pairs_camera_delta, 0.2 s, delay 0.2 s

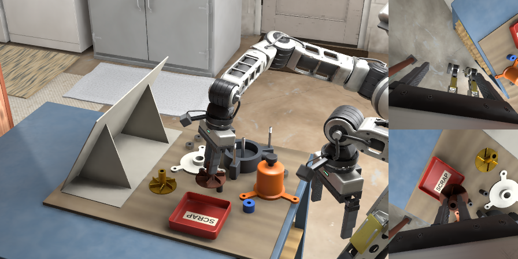R 42 95 1409, -14 88 46, -40 -48 78, 20. L 278 170 1109, 1 85 52, -31 -49 81, 110. Base. Camera 963, -1 -85 -52

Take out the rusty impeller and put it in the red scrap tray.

R: position x=-27 y=+65 z=-23 rotation rx=-0.5 ry=-5.5 rz=-3.2 grip=-20 | L: position x=+0 y=+0 z=+0 rotation rx=+0.1 ry=+0.0 rz=+0.0 | base forward=+0 left=+0 turn_left=+0.0
